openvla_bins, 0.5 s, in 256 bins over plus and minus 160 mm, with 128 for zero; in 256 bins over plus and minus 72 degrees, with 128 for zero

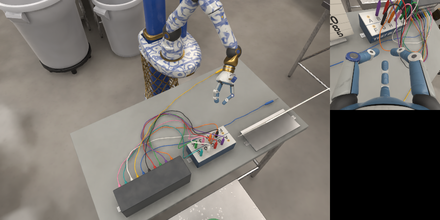R 276 -47 1198, -26 96 12, -91 -28 30, 30, tips 0 -23 146, 20 12 147, -20 12 146. Base. Camera 2007, -4 -56 -83

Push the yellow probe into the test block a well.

146 44 200 162 158 125 54 128 128 128 128 128 128 128 128 128 128 128 128
